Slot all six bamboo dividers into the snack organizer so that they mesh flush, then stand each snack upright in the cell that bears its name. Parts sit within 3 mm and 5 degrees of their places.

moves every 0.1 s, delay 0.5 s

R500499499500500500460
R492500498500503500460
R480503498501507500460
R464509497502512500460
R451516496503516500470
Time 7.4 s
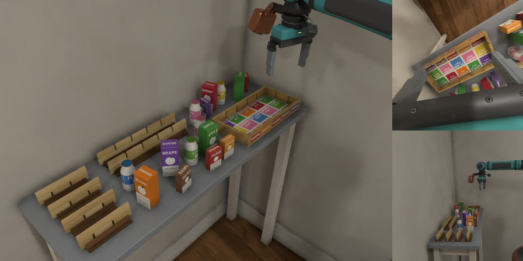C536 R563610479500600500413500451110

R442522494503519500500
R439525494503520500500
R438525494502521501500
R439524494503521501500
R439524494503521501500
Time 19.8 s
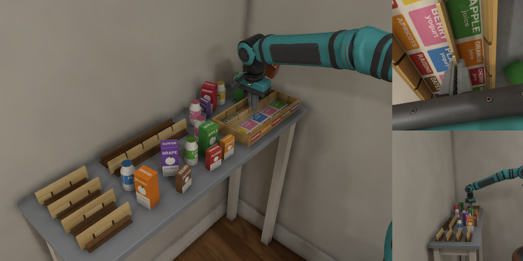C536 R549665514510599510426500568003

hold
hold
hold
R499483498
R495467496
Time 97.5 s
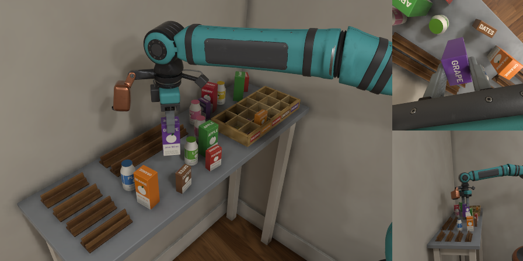C536 R482629442500600500516500401037

R540495549501483500500
R540498549500482500500
R540499550500482500500
R540501550500482500500
R539504549501483499500
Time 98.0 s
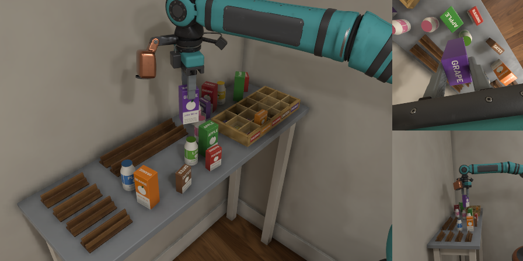C536 R496617461499600500538500408037

R536513546501484499500
R532523540501486499500
R524536530500490500500
R516543518500493500500
R508540509
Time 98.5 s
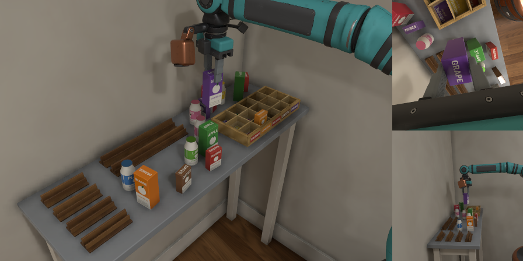C536 R513618483499600499562500422037

R504530503
R502516500
hold
hold
hold
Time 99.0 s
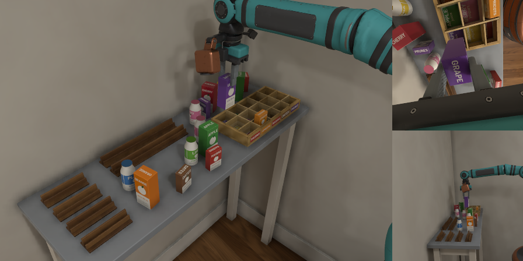C536 R523633496499600499573500432037

R501510499
R501521499
R501528500
R501526500
R501520500
R501514499
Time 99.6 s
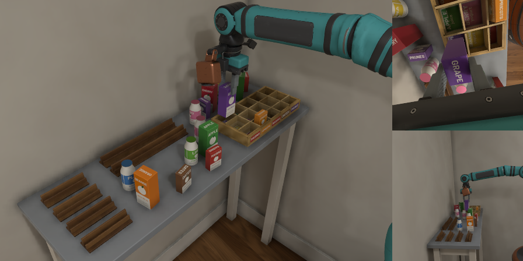C536 R523638496500600500573500432037

R501507499
R501503499
R501500499
R501501499500500500511
hold
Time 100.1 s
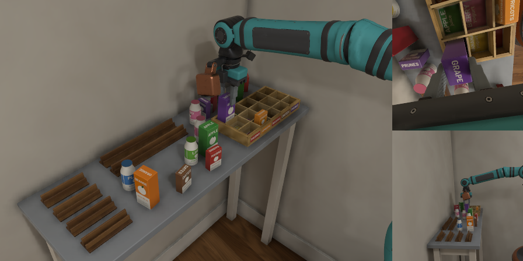C536 R523649496500600500573500432037

hold
R501499500
hold
hold
R501486499
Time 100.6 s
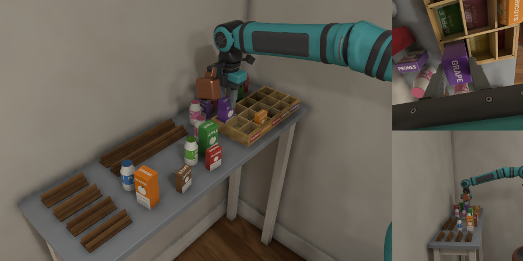C536 R523651496500600500573500432047

R501474501500499500500
R505462511501496500500
R509462525501492500500
R514474540500487500500
R517489551500483500500
R519500557500481500500
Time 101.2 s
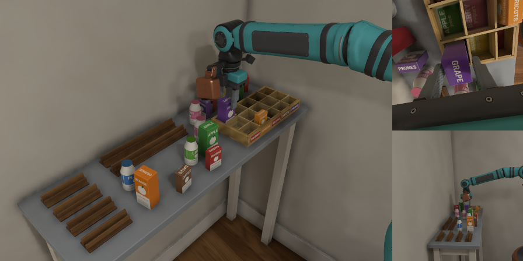C536 R523647496500600500574500432048

R520504558500481500500
R520505558500481500500
R520505558501481500500
R519505557501482500500
R518505553501483500500
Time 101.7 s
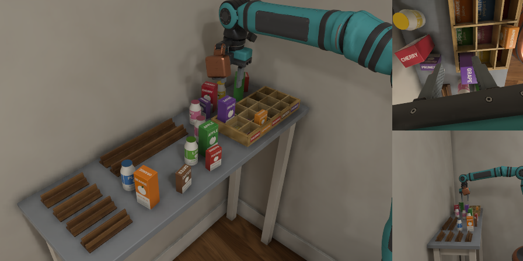C536 R528638513499600500586500448048

R514506541501486499500
R510507528501490499500
R505505513
hold
hold
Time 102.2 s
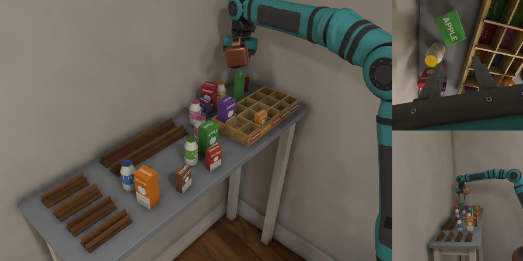C536 R537641539499600500597501475048

R500499499
hold
hold
hold
hold
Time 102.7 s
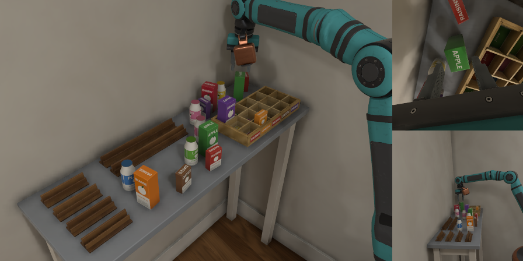C536 R539643547500600500599500483048

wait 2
R500510499500498500500
R500521499500497500500
R500525500
R500520500500499500497
R501511499
R501506499500500500497
hold
R500500499500500500497
hold
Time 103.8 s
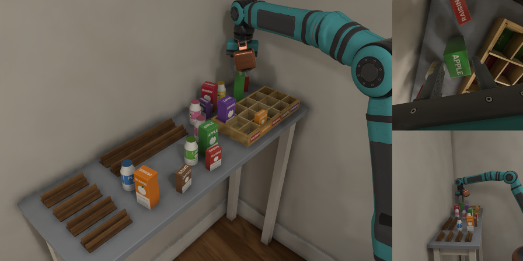C536 R539650547500600500599500486048

R500498499500500500497
hold
R501498499500500500497
hold
R501498499500500501497
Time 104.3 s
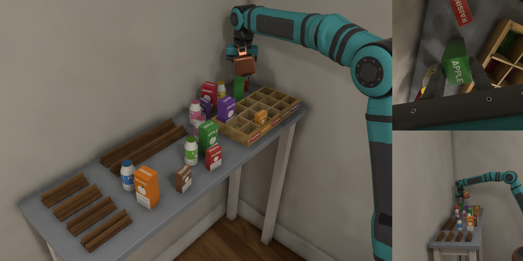C536 R539652547500600500599500486040

hold
hold
hold
R500485498
R499471495500501500500
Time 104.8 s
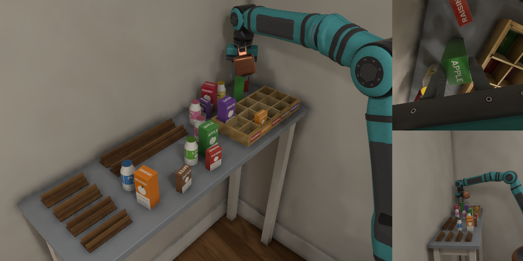C536 R539652547500600500599500486037

R498457486501506500500
R497453476501510500500
R496461465500515500500
R495473457500518500500
R494487454500520500500
R493493453500520500500
